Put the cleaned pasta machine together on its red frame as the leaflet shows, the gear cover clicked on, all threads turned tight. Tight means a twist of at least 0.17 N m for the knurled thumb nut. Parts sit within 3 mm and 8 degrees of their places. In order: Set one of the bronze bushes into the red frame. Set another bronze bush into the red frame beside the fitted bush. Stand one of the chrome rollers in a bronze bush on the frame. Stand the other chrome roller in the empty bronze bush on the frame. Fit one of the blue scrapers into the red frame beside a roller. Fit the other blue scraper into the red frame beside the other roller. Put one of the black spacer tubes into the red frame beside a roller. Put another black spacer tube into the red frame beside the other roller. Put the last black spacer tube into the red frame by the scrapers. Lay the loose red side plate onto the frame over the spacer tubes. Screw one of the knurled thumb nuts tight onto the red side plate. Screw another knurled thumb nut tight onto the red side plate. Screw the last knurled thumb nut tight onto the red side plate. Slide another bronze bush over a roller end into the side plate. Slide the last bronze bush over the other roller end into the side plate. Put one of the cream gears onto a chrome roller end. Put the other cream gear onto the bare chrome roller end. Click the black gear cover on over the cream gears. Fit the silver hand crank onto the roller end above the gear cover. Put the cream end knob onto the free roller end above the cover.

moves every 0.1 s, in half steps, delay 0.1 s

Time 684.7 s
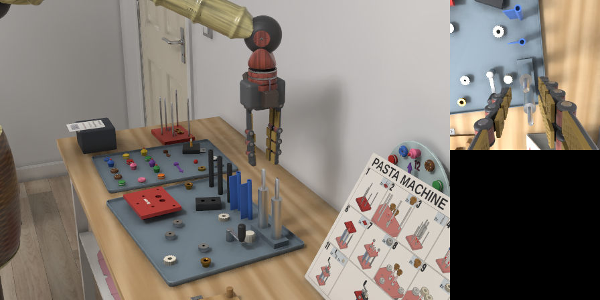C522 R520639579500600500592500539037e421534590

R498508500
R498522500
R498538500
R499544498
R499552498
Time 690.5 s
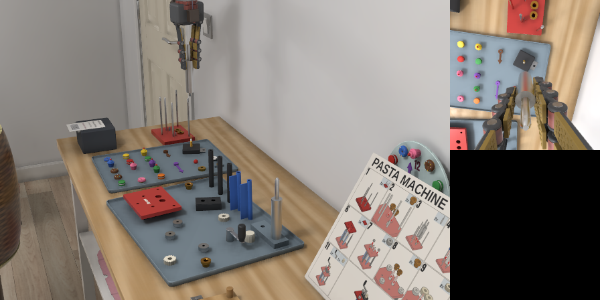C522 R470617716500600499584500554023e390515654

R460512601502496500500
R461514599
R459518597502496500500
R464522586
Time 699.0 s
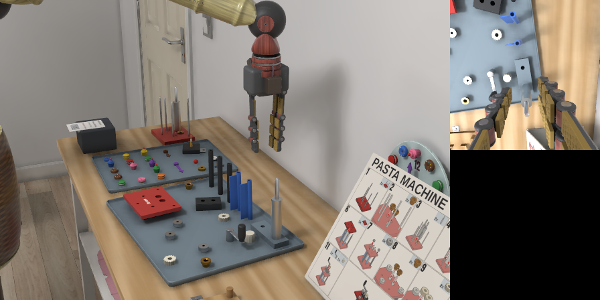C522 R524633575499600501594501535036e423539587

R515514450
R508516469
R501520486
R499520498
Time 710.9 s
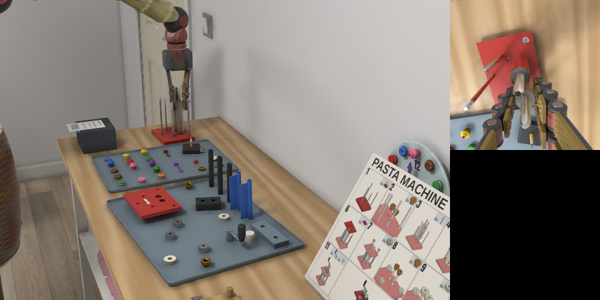C522 R461660744500600499597500526023e394544675

R499506498
R499504498
R499500496
hold
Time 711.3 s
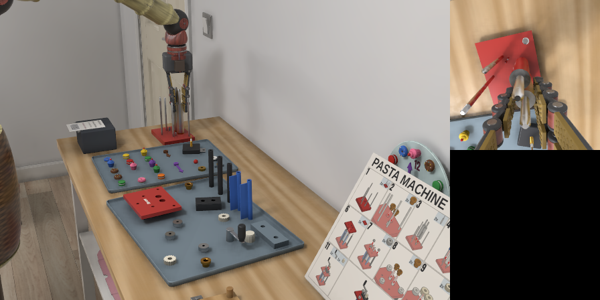C522 R461661744500600499597500526023e394545675

hold
R499500498500500500510
R499500498500500500509
hold
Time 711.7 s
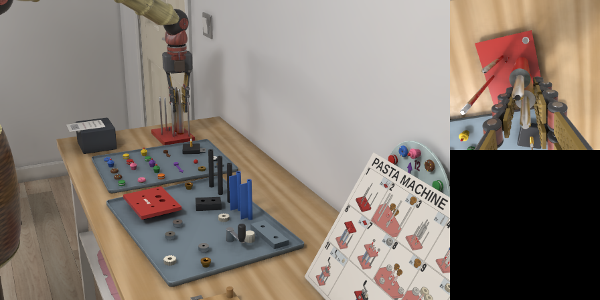C522 R461661744500600500597500526023e394545675

hold
hold
hold
hold
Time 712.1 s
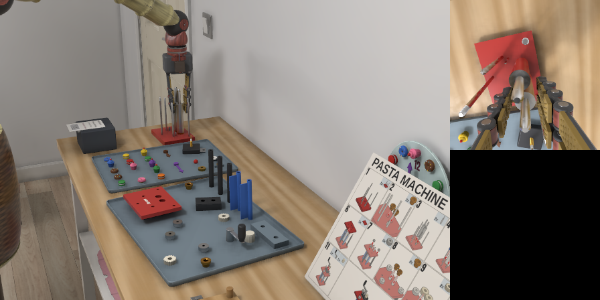C522 R461662744500600499597500526032e394545675

R499482496
R499466496
R499444498
R497430495
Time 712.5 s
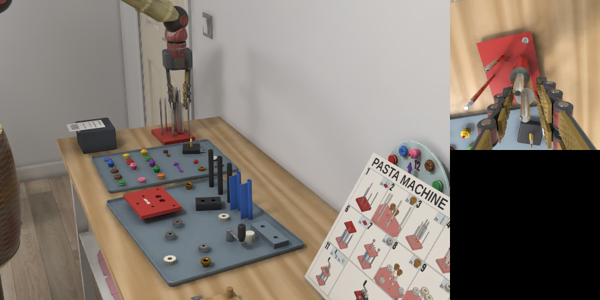C522 R461656744500600500597500526032e393542674

R499418496
R500418494
R503432486500504502500
R507450471500508502500
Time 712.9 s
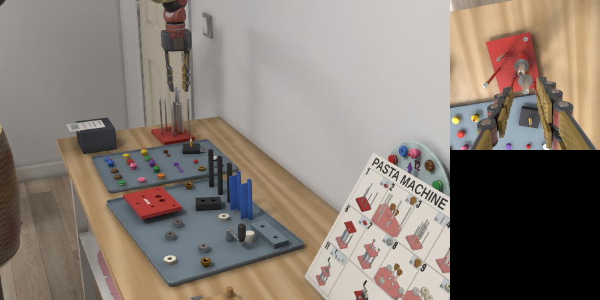C522 R461641743500600500597500526032e391535672

R515464446500516500500
R523470425502522500500
R529474408502528500500
R532482397500532500500
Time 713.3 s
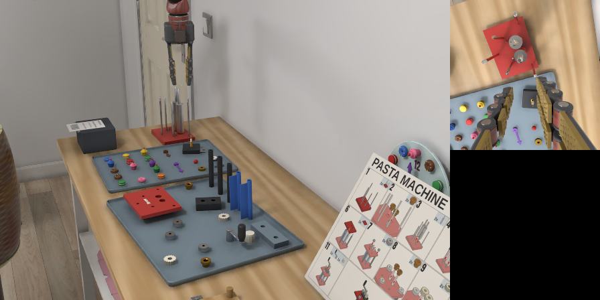C522 R466634729500600501600500510032e392524663

R533488393500532500500
R535492393500532502500
R535494393500534502500
R535496393500534500500
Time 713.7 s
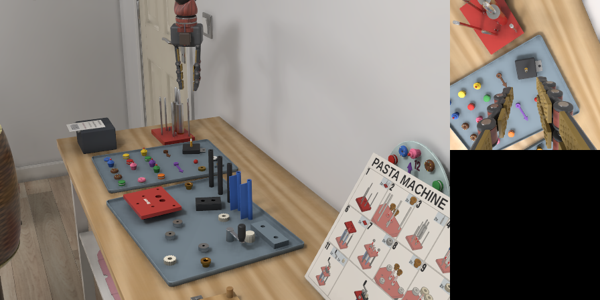C522 R472633709499600501599501488032e394519654

R533498391500532500500
R533500391498532500500
R533502393498534500500
R533504393500534500500
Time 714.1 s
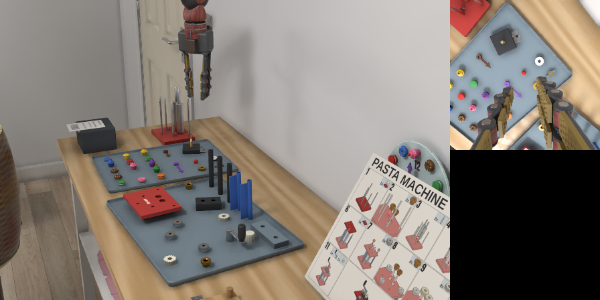C522 R481633684499600502592501461032e397515639

R535502393500532498500
R533504393500532500500
R532506395498534500500
R534508395499534498500
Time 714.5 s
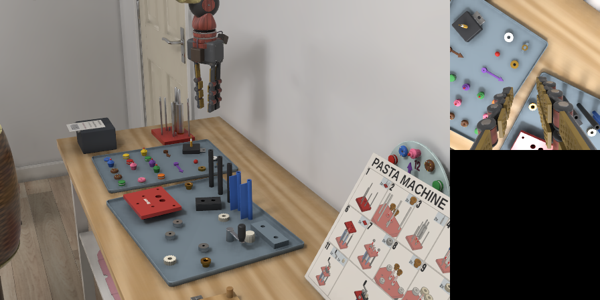C522 R488635661500600502580501440032e401514629

R532510395499532498500
R531510394500532500500
R532512395500534500500
R532514397499534498500
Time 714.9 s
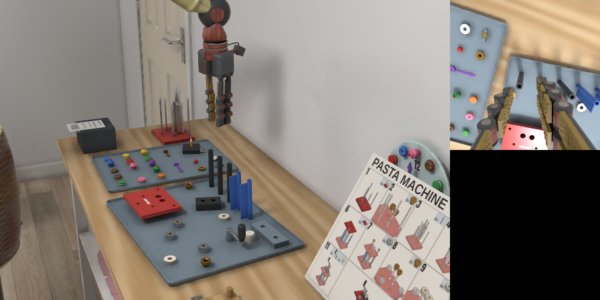C522 R496638638501600503562502422032e405516618

R532516399499532498500
R529516400498532500500
R528520406498530500500
R525522418499526498500
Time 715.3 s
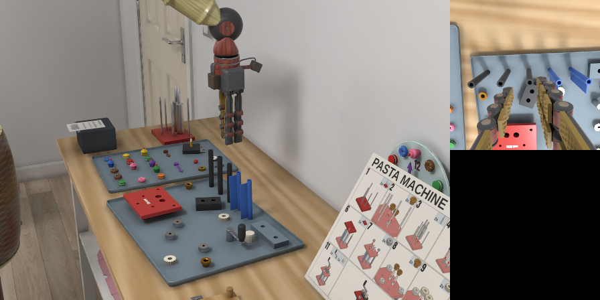C522 R503643616501600502542501409032e410520608

R517524438499520498500
R513526458499512498500
R503528478500506498500
R500526494
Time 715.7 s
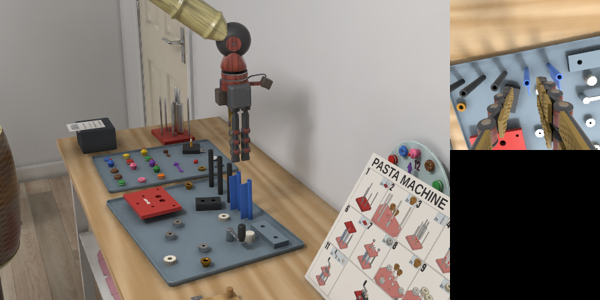C522 R507649606502600502532501405032e414525603

R498514501498500500500
R498504501498500500500
R498496501
hold
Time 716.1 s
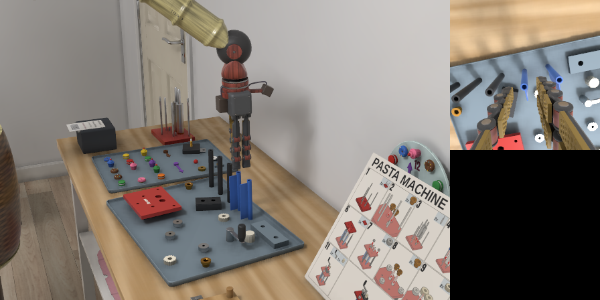C522 R507652606502600501532501405032e414527603

hold
hold
hold
R495496505
hold
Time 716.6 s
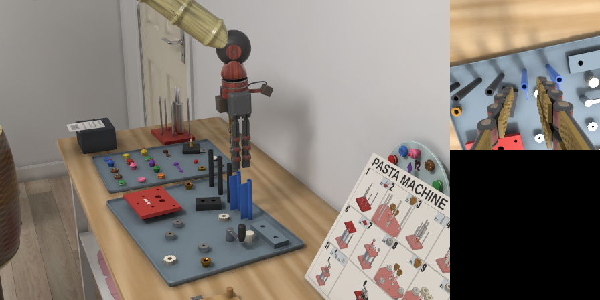C522 R506652606502600501532501405032e414526603

hold
hold
R498502500500498500492
R498510500500496500500
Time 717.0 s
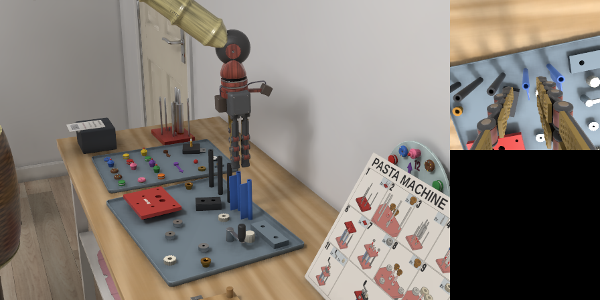C522 R506652607502600501532500405032e414527604

R498520500500496500500
R500528500500496498500
R498534500
R496536499500498500500
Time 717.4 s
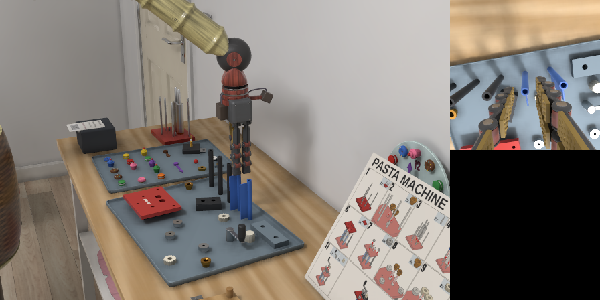C522 R507659607503600502535501406024e416530603

R498528501
R498518501
R498506501
hold
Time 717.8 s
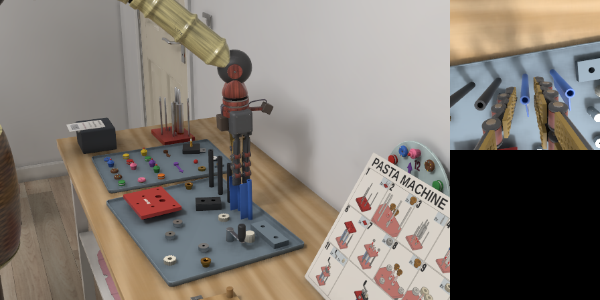C522 R507664607502600502535501407024e418534604

hold
hold
R498496500500500500482
hold
hold
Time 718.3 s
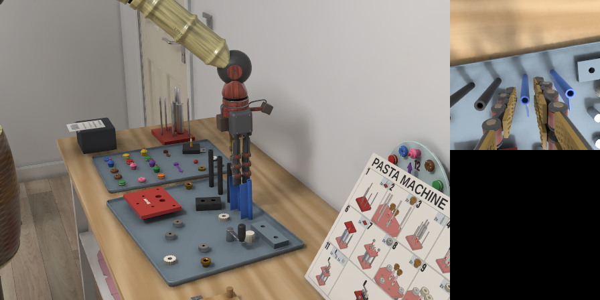C522 R507664607502600502535501406024e418534603

R496496501
hold
hold
hold
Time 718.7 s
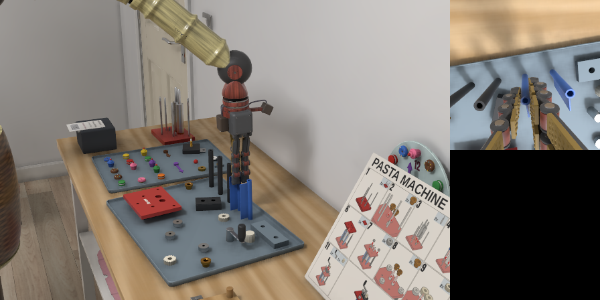C522 R507664607502600502535501406010e418534604

hold
R498492500500500498497
R496478499500500498497
R496460501500500500497
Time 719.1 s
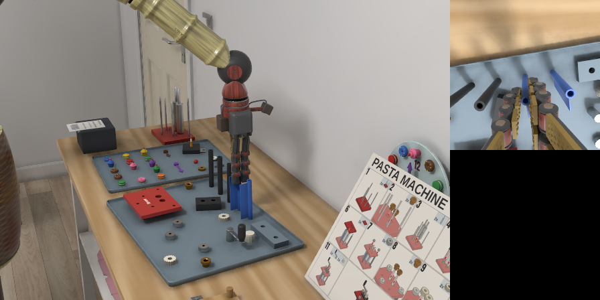C522 R507663607503600502535501407009e417532603

R496438501
R496422501
R497406503
R494400509500496500500
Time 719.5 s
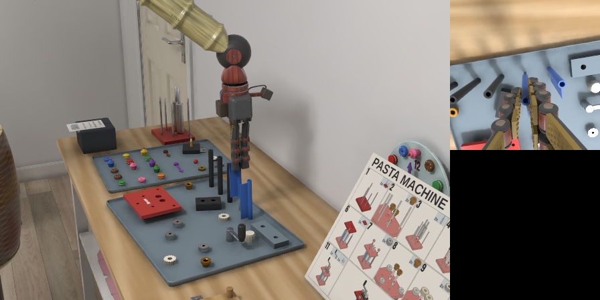C522 R507650607503600502535501406009e413524603

R488404524500490500500
R480414538500482502500
R473424557500474502500
R469428573500468500500
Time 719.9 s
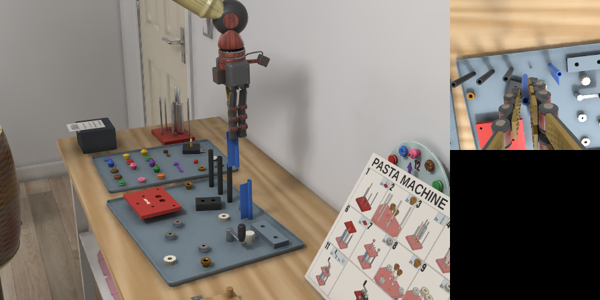C522 R504631613502600502544501410009e406514607

R463436581500462500500
R463444583500460502500
R463454583500462502500
R463460583500462502500
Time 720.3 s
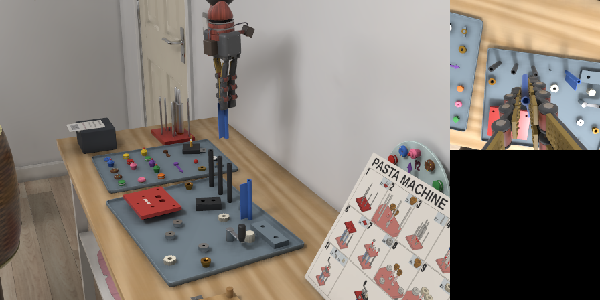C522 R497618630502600502567500426009e399507614

R463464583500460500500
R462466585500460500500
R462470585500462502500
R462474585501462502500
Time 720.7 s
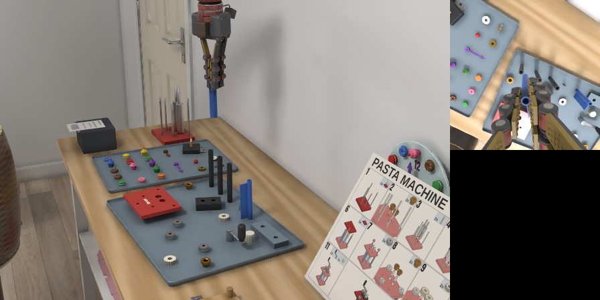C522 R490612648501600502586500449009e393503622

R463476583502462500500
R463478583500462500500
R463478583500462500500
R462482585500460500500
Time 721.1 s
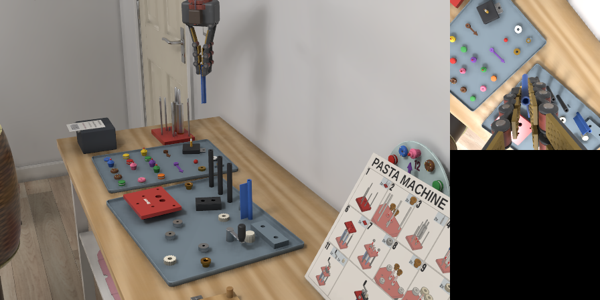C522 R483607666500600502597500475009e389502629

R463484583500460500500
R463486583500462502500
R465488582501462502500
R465490582502462500500
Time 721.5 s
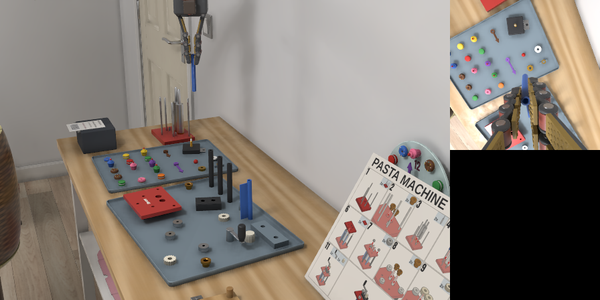C522 R475605685499600501600501504009e387502637

R463490582500462500500
R463492582500462500500
R463494582500460500500
R463496582502460500500
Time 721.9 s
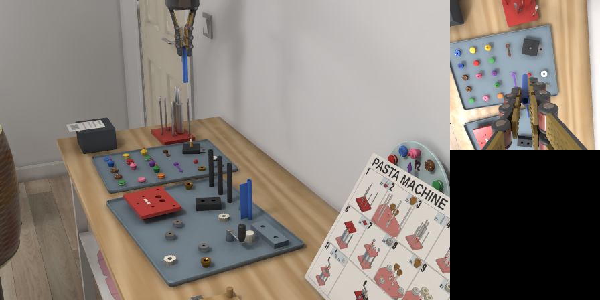C522 R468603703499600500595501532009e384504646

R465500582502462500500
R466502580500462500500
R466506580500462500500
R465508582502462500500
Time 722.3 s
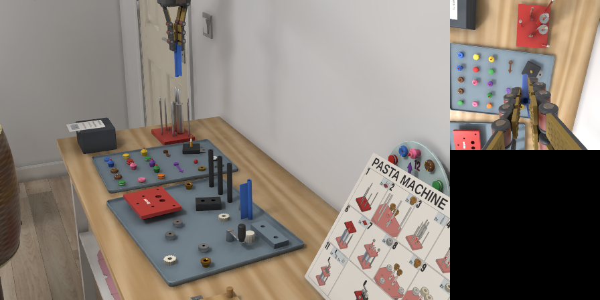C522 R460604721499600499581501558009e383509655

R464512580502462500500
R464516578502462499500
R467524576500464498500
R470532571500466500500
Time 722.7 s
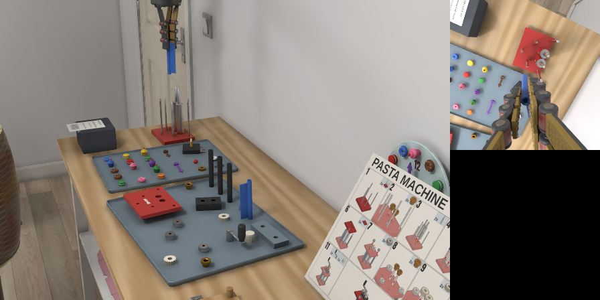C522 R453608739499600499562501579009e382516666

R476542556502472500500
R482552541502480500500
R489558520502488500500
R495562505
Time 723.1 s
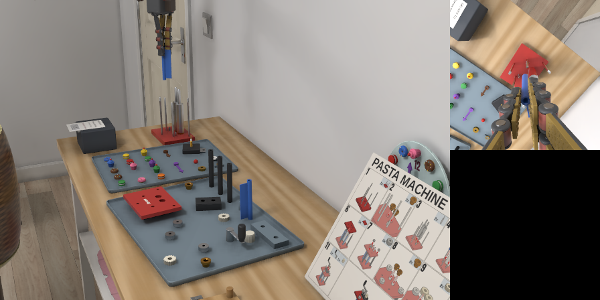C522 R448618752499600499546502589009e383524673

R499548496
R499532496
R499512496
R497502495
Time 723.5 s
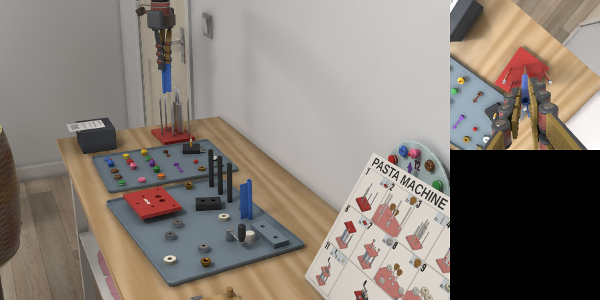C522 R448628752499600499545501589009e383527674

hold
hold
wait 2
R500496494
R502496492
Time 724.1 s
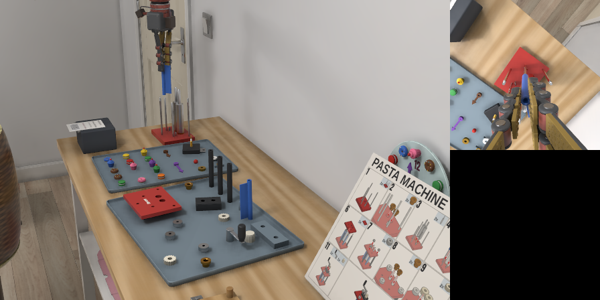C522 R448629752499600499545501589009e383527674

hold
hold
hold
hold
R499500496
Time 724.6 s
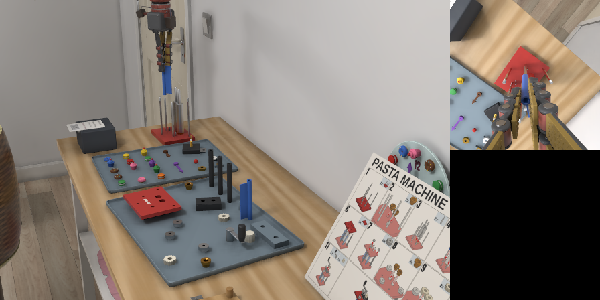C522 R448629751499600499545501589009e384527674

R499504496502502500500
R500506494
R499506496
R499504496
